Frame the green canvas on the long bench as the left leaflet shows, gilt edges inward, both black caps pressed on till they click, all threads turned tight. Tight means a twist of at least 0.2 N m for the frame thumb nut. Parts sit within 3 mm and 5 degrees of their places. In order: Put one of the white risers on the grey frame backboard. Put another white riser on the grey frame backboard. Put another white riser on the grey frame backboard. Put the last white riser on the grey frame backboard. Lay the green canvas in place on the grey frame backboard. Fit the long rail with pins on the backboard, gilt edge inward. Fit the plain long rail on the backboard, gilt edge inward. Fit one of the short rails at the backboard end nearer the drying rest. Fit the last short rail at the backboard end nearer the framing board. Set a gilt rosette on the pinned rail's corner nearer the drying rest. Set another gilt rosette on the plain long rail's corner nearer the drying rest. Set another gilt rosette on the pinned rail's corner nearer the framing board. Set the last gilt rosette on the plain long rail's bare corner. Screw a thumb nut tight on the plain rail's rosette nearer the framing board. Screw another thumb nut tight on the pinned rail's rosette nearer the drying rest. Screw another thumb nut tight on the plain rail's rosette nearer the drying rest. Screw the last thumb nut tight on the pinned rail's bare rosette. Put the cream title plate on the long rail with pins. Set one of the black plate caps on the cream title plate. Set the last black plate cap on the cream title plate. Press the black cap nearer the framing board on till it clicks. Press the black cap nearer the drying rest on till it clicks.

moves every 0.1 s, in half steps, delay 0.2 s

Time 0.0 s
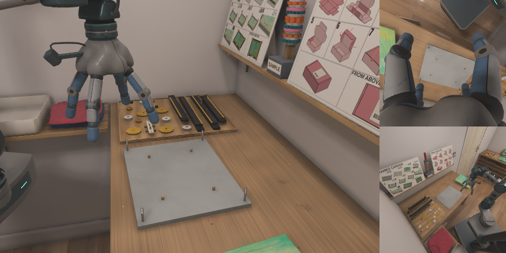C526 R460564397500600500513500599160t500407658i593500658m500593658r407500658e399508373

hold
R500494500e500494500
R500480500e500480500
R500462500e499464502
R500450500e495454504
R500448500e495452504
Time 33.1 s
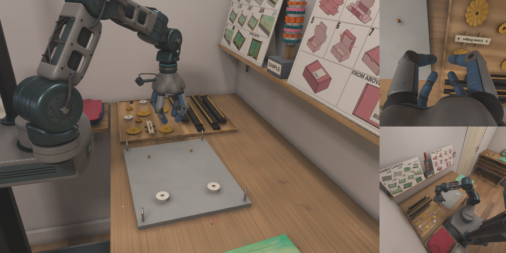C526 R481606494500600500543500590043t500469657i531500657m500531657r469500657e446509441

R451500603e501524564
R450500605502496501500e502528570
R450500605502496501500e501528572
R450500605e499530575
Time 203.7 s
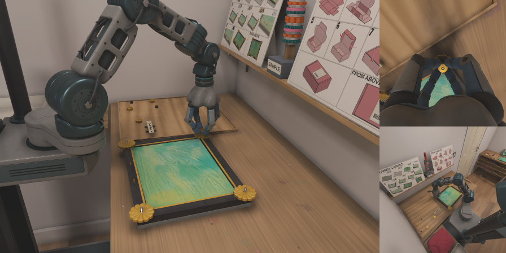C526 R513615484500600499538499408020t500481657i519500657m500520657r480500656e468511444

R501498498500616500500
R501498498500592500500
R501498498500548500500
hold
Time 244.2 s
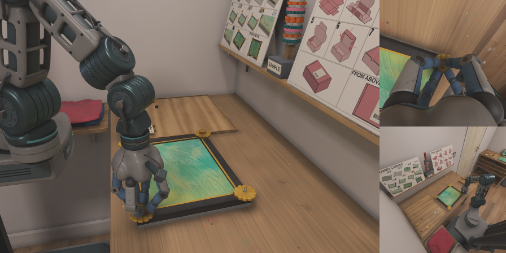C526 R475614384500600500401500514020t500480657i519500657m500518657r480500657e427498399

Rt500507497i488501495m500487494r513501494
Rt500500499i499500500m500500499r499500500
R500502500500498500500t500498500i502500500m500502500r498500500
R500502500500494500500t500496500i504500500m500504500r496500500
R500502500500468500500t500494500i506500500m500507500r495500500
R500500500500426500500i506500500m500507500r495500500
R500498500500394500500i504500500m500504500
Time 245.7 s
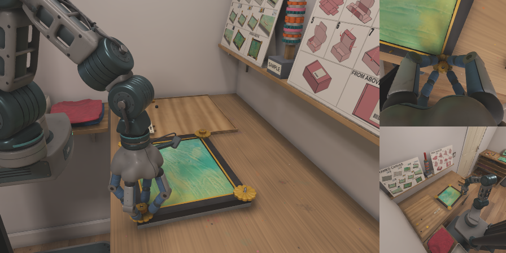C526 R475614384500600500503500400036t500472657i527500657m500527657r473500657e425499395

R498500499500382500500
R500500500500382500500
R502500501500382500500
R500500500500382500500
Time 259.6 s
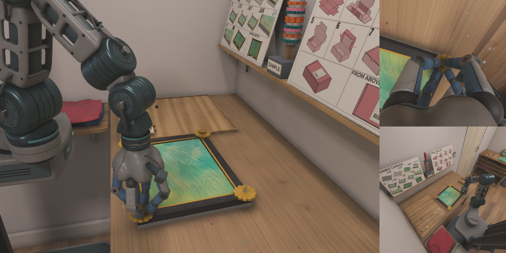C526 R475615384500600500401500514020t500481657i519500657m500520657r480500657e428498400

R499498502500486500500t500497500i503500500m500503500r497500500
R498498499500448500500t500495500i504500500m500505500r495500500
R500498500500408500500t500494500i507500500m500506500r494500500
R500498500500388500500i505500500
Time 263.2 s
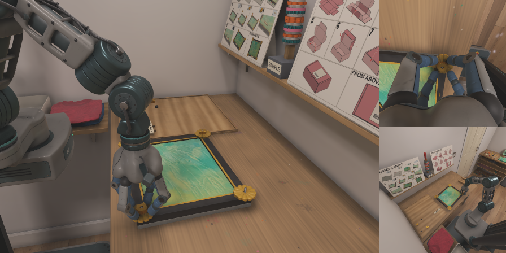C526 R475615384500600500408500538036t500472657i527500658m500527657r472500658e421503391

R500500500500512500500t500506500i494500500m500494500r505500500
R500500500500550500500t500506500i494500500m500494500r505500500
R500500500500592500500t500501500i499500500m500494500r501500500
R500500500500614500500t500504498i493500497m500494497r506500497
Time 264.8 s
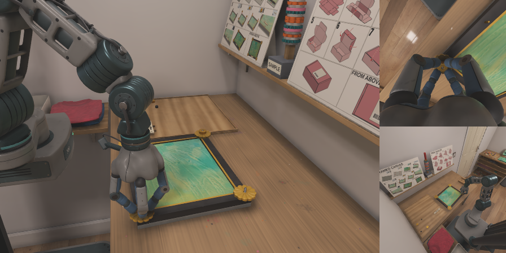C526 R475615384500600500599500515020t500481657i519500657m500519657r480500657e423500393

R498498499500618500500
R498498499500618500500
R498498499500620500500
R498498499500620500500
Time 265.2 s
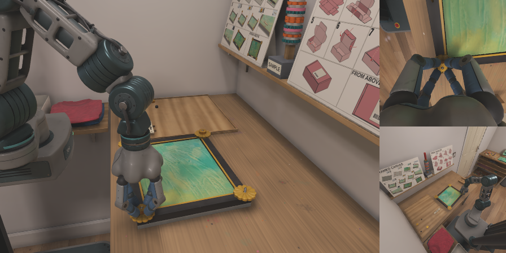C526 R475615384500600500576500435020t500481657i519500657m500519657r480500657e424500394

R498498499500618500500
R498498499500618500500e501498503
R498498499500620500500
R497498501500620500500
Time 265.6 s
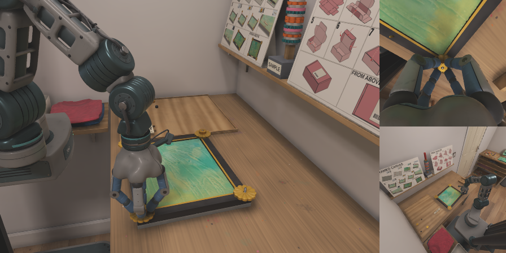C526 R476615384500600500501500400020t500481657i519500657m500519657r480500657e425499395

R499498502500618500500
R499498502500618500500
R499498502500618500500
R499498502500620500500e501498507
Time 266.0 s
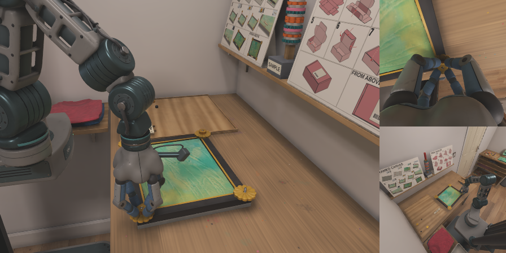C526 R475615384500600500418500443020t500481657i519500657m500519657r480500657e426498397

R499498502500612500500
R499498502500570500500
R499498502500528500500
hold
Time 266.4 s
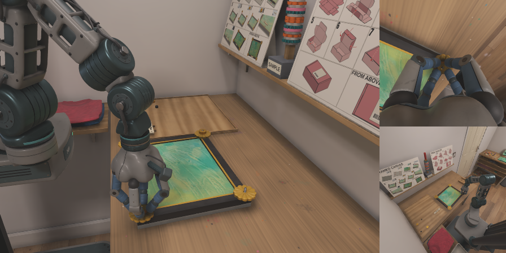C526 R475615384500600500401500512020t500481657i519500657m500519657r480500657e427498399

hold
Rt500511495i481500490m500482490r518500491
R500498500500498500500t500504498i493500497m500494497r506500497
R500496500500496500500t500499500i501500500m500501500r499500500
R500496500500486500500t500497500i503500500m500503500r497500500
R500498500500448500500t500495500i505500500m500505500r495500500
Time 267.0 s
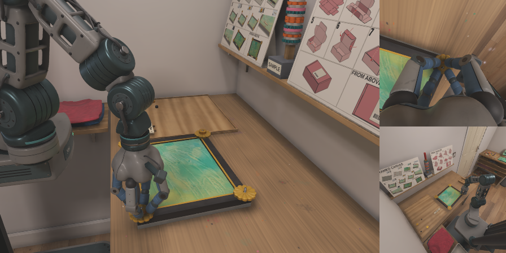C526 R475615384500600500401500514021t500480657i519500658m500520657r479500657e427498399

R500498500500408500500t500493500i508500500m500507500r493500500
R500500500500386500500t500496500i506500500m500505500r496500500
R500500500500382500500i503500500
R499500502500382500500
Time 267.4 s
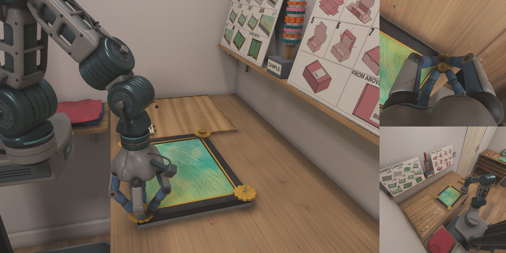C526 R475615384500600500405500469034t500473657i526500658m500526658r473500658e426498398

R500498500500382500500e492504486
R500498500500380500500
R498500499500380500500
R500500500500382500500
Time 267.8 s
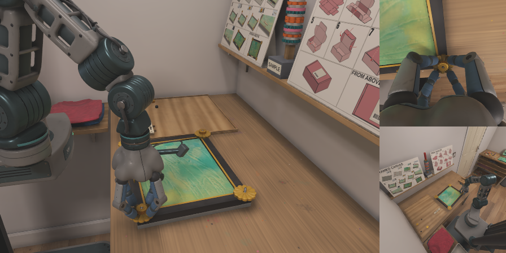C526 R475614384500600500461500408036t500473657i528500658m500528658r473500658e425499395

R502500501500382500500
R500500500500382500500
R500500500500382500500
R500500500500382500500
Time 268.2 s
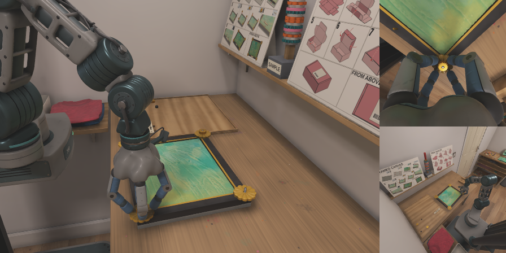C526 R475614384500600500545500411036t500473657i528500658m500528658r473500658e424499394

R500500500500380500500e493506492
R500500500500380500500
R500500500500382500500
R502500501500382500500
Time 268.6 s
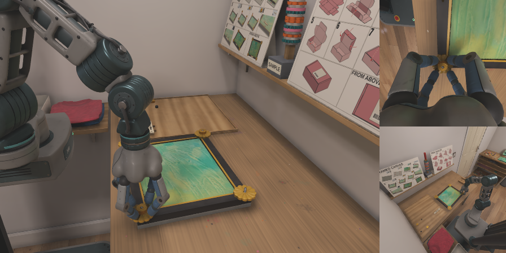C526 R475615384500600500594500465036t500473657i528500658m500528658r473500658e423500393

R500500500500382500500
R498500499498382499500
R500500500498382499500
R502500501500380500500
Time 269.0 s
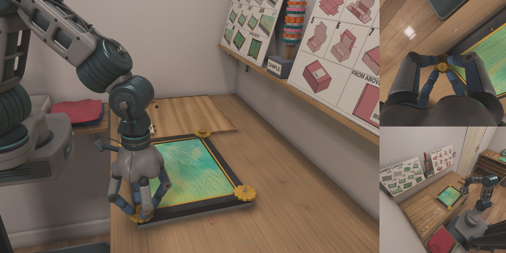C526 R475615384500600501588500548036t500473657i528500658m500528658r473500658e423501393

R500500500500380500500
R498500499500382500500e496506495
R499500502498382499500
R500500500498382499500
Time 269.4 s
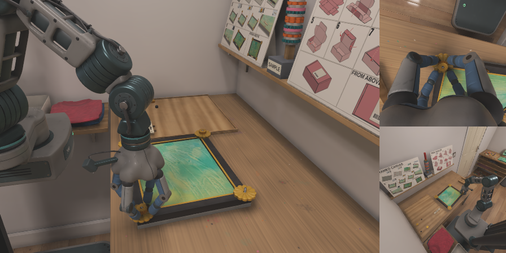C526 R475615384500600500521500598036t500473657i528500658m500528658r473500658e422501392

R500502500500382500500
R500502500500382500500
R500500500500388500500
R500500500500428500500
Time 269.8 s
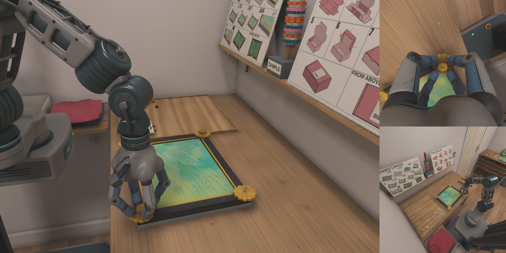C526 R475615384500600500440500580036t500473657i528500658m500528658r473500658e421502392

R500500500500472500500
hold
hold
Rt500505500i494500500m500495500r505500500
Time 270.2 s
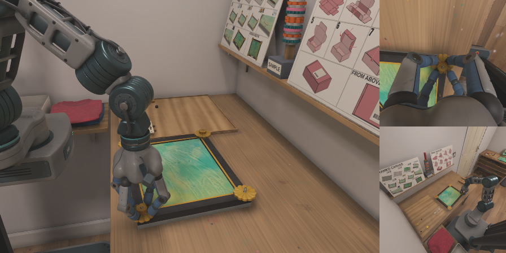C526 R475615384500600500407500538036t500473657i528500658m500528658r473500658e421502392

R500500500500502500500
R500500500500504500500t500505500i494500500m500495500r505500500
R500500500500512500500t500505500i494500500m500495500r505500500
R500500500500550500500t500505500i494500500m500495500r505500500e497504498
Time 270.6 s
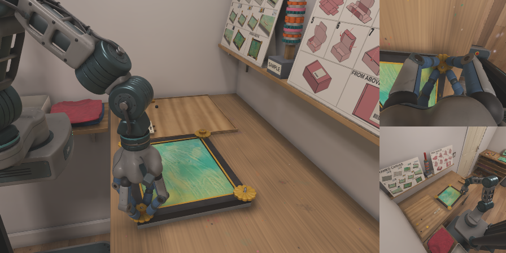C526 R475615384500600500408500539028t500477657i523500658m500524658r477500658e421502392

R500502500500592500500t500499500i499500499m500495500r501500500
R499506502500614500500t500506497i489500494m500490495r510500495
R500510500500618500500t500518489i472500482m500473483r528500483
R500512500500618500500t500529482i459500470m500461471r541500470
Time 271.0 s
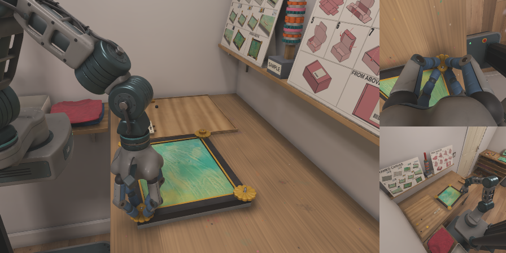C526 R475615384500600500433500575023t500479658i520500658m500520658r478500658e421503391

R500514500500618500500t500530480i457500466m500458467r543500466
R500514500500620500500t500529481
R500514500500620500500e510506499
R500514500501620503500e508506498
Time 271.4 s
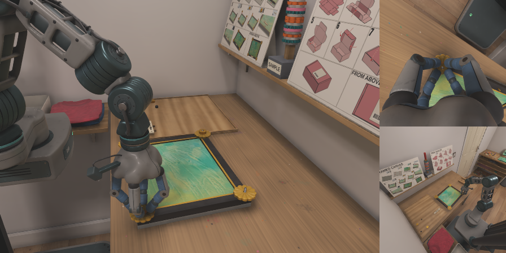C526 R475615384501600500512500599018t500481656i518500656m500518657r481500657e422502392

R501514498502618501500
R500514500500618500500
R500514500499620502500
R500514500501620503500
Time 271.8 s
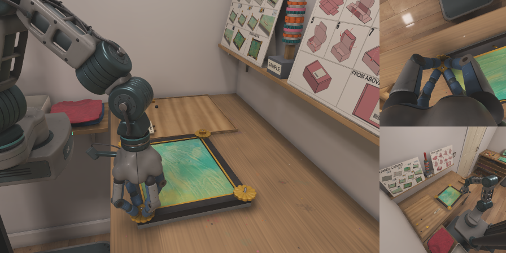C526 R475615384501600500582499557018t500481656i518500656m500518656r481500657e423502392

R498514499502620501500
R498514499500620500500
R498514499501620503500
R498514499501622503500e512502500
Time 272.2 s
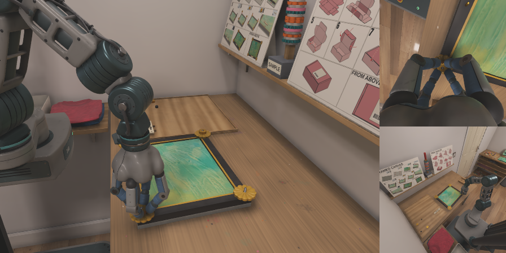C526 R475615384501600500594499466018t500481656i518500656m500518656r481500656e424500393

R498514499500622500500e509502500
R498514499500622500500e511502501
R498514499502624501500
R498514499502624501500
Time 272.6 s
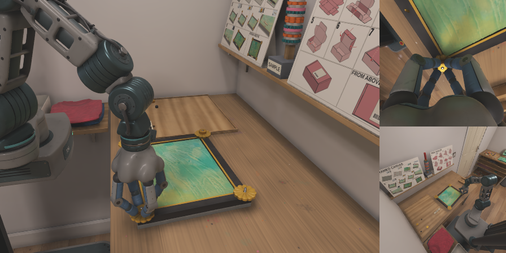C526 R476615384501600499538499407018t500481656i518500656m500518657r481500656e425500394

R499514502500624500500
R499514502500624500500
R499514502500624500500
R499514502500624500500
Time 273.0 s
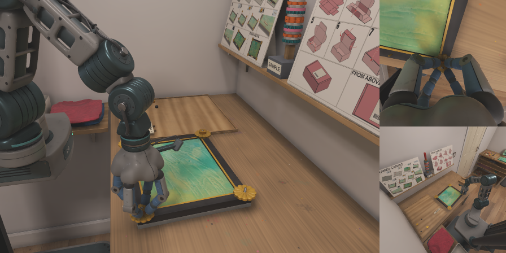C526 R475615383500600500455500410018t500480656i518500656m500518656r481500656e426499396

R501514503500616500500e511502504
R501514503500578500500
hold
hold
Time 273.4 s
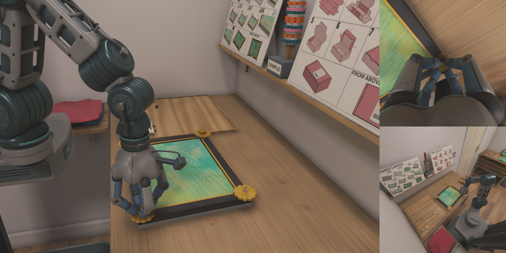C526 R475615383501600500407500462018t500480656i518500656m500518656r481500656e427499397

hold
Rt500516492i476500486m500477486r524500486
Rt500499500i499500500m500499500r499500500
Rt500498500i502500500m500502500r498500500
Rt500496500i504500500m500504500r496500500
